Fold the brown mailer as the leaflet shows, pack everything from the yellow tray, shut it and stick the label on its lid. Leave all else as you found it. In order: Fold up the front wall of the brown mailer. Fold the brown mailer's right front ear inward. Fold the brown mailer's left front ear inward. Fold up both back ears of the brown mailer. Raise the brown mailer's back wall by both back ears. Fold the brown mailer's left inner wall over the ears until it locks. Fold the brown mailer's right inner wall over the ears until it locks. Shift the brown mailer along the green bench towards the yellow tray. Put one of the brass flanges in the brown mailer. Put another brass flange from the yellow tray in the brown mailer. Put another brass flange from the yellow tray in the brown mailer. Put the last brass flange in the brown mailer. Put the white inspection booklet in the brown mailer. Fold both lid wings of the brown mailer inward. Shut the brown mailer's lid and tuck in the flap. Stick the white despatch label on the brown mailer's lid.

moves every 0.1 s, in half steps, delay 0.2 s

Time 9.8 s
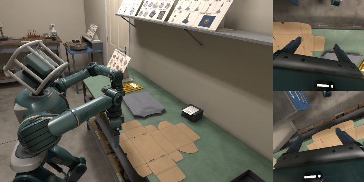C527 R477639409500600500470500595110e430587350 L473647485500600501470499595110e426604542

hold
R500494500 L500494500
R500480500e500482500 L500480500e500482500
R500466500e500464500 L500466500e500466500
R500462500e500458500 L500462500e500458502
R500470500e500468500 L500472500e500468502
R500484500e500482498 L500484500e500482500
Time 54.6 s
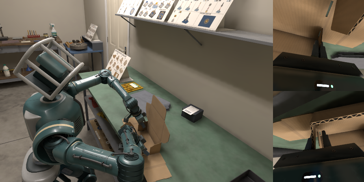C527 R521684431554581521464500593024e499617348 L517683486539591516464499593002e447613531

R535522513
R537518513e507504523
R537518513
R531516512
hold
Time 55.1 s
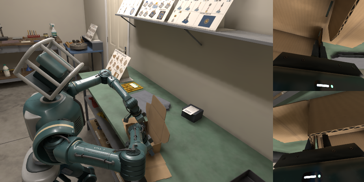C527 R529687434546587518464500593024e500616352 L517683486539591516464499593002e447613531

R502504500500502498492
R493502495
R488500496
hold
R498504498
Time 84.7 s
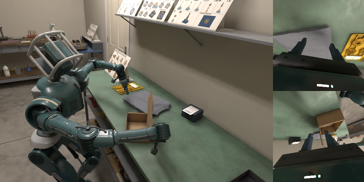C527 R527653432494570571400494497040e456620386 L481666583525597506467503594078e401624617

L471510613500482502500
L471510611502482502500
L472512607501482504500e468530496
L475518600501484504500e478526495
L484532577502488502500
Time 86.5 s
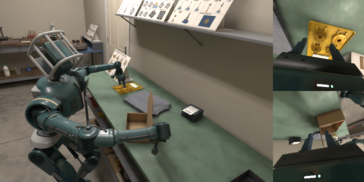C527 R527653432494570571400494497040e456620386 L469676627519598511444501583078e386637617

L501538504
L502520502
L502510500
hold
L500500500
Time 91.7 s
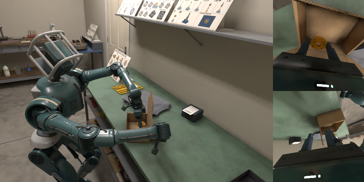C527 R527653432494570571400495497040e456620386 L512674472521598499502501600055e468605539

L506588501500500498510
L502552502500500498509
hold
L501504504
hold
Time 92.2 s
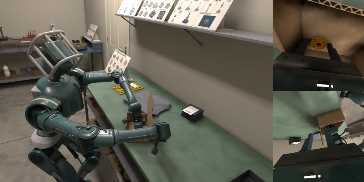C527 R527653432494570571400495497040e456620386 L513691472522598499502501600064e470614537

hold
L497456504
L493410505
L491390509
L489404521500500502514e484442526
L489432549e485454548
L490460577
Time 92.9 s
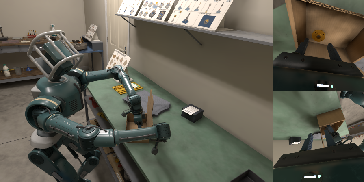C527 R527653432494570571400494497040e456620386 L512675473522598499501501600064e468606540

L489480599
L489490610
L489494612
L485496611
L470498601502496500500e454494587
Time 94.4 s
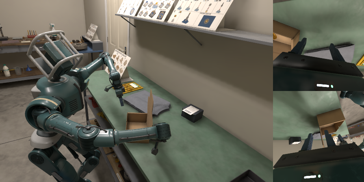C527 R527653432494570571400494497040e456620386 L475666535522598503482501598078e433601602

L483510615502488500500
L483510615502488500500
L482510617502486500500
L485510615502486500500
L485510615502488500500e419568499
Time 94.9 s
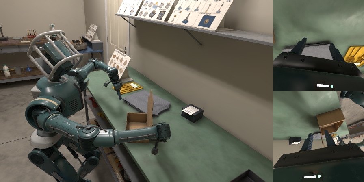C527 R527653432494570571400494497040e456620386 L468669568521598505470502595078e400624618

L483510615502488500500e430564493
L482510617500486500500e443552488
L482510617502486502500e451538489
L482510617502488502500e463528489
L483510615502488500500e471520490
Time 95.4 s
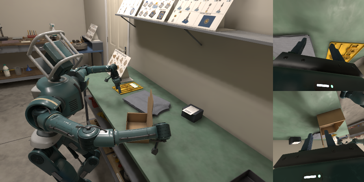C527 R527653432494570571400494497040e456620386 L464672595521598507460502592078e384638616

L482510617502486500500e479514493
L482508617502486500500e488506496
L483508615502488500500e494500499
L484508603502490500500e500498500
L488506587502490500500e508494503
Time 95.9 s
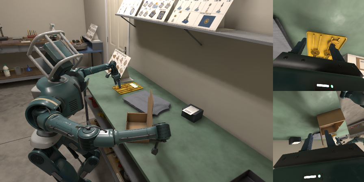C527 R527653432494570571400494497040e456620386 L459674626519598509449502586078e377643614

L493504554
L497500520
hold
hold
L504508503498476502497
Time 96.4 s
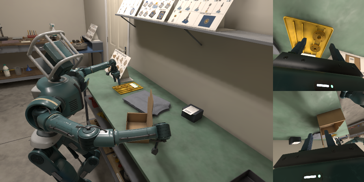C527 R527653432494570571400494497040e456620386 L456676644518598511444501583078e377642614

L504516503494450503496
L504520503493442505500e518492504
L502520502493442505500e520494505
L504520503493442505500e520492505
L502520502493442505496
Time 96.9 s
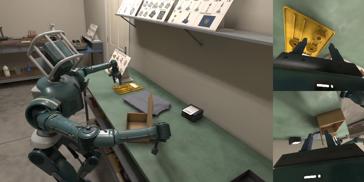C527 R527653432494570571400494497040e456620386 L456679644512598512423502564074e380641615

L504518501493442505500
L502520500493446505500
L502524500496466501500
L500526502498488500500
L500520502
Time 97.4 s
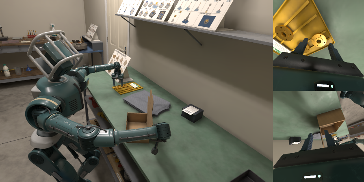C527 R527653432494570571400494497040e456620386 L457684645501599510401500515070e385637617

L500510500500502500460
L500504500500500500460
L500502500500500500460
L500500500500500500460
L500500500500500500490
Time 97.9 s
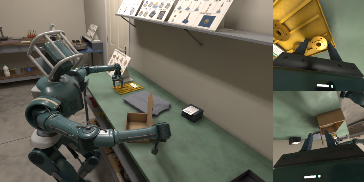C527 R527653432494570571400494497040e456620386 L457688645500600509400500510061e385636617

L500500500500500500490
L500498500500500500490
L500488498e498510498
L500474498e504504501
L500452498e504498501
L501436496
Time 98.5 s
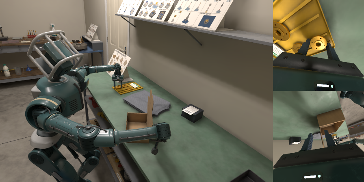C527 R527653432494570571400494497040e456620386 L457688645500600509400500509055e385637617

L500454498
hold
hold
hold
hold
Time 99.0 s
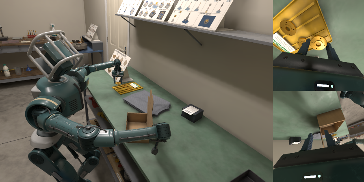C527 R527653432494570571400494497040e456620386 L457677645500600509400500509055e386636617

hold
L509494451500514500500
L517490403500526500500
L520486384500530500500
L520488384498530500500
L518488383498530500500
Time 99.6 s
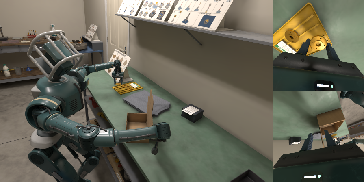C527 R527653432494570571400494497040e456620386 L459676632502600510402499522055e385636617

L518488383500530500500
L520488384500530500500
L520488384498530500500
L520488384498530500500
L520488382498532500500
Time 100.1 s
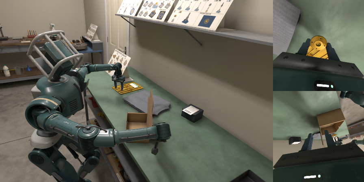C527 R527653432494570571400494497040e456620386 L464673601504599509412499548055e392630618

L520486382500532500500
L520486384500530498500e579442484
L520488384498530498500
L519486386498530500500
L520488382498530500500
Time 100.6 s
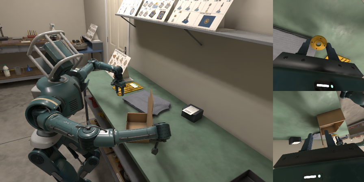C527 R527653432494570571400494497040e456620386 L470670570507599508429500570055e412616615

L520488382498530500500
L522488384500532500500e593446436
L531488391500534500500e586452431
L549488402498542500500e579466426
L570486413498548498500
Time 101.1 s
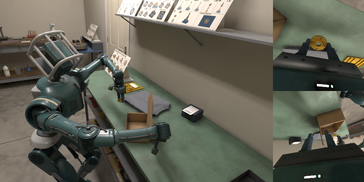C527 R527653432494570571400494497040e456620386 L474667542509599506449499586055e433604603

L583488424498550498500
L583488426500548498500
L564492416500538498500
L539494402498526498500
L517498391e544490409
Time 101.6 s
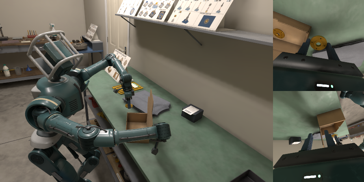C527 R527653432494570571400494497040e456620386 L492665519510599502489499599055e452599584

L503500385e540490400
L498502381e534496396
L495506384e526500399
L497520403
L500542425
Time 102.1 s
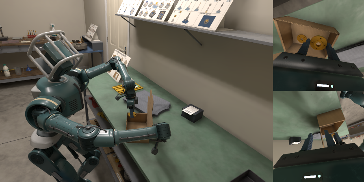C527 R527653432494570571400494497040e456620386 L497665490511599500500499600055e463598559

L504572456
L507594481
L507598495500500500500
L504586501500500500510
L502552500
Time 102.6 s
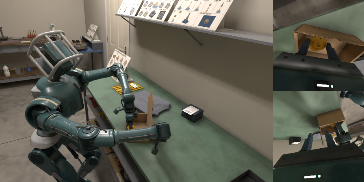C527 R527653432494570571400494497040e456620386 L497679473511599500500500600055e468606542

L502516500
hold
hold
hold
L496452501
L492404503500500500513
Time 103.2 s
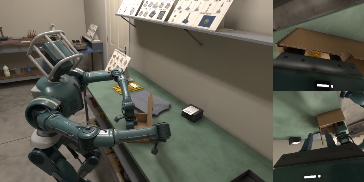C527 R527653432494570571400495497040e456620386 L497691472511599500500500600065e469612540

L492388513e483436524
L492404527e481444534
L498434558e482462560
L502466589e481480584
L505484610e477492598
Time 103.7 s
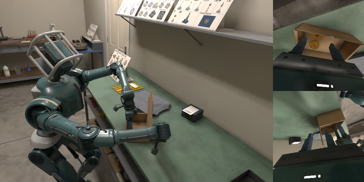C527 R527653432494570571400494497040e456620386 L496670475511599500500500600078e466600545

L507490616e470500603
L504494620e462502600
L502496619500496500500e455504597
L492502618502486498500
L480508616503476496500
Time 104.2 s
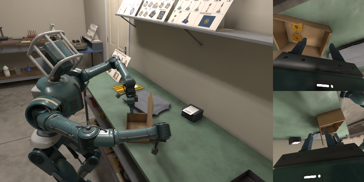C527 R527653432494570571400494497040e456620386 L497665504511599500500500600078e459598571

L474512616503470496500
L476514616503470496500
L484514619503476496500e428522573
L488512619502482498500e427524565
L492510618502486498500e426530559
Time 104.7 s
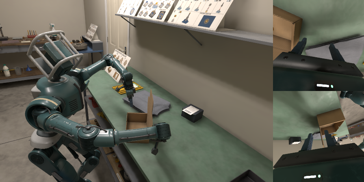C527 R527653432494570571400494497040e456620386 L493666535514599503480499598078e443602595

L492512620502486498500e427536551
L492512620500484498500e425538545
L492512620500484498500
L494510620502484498500
L492510620502484498500
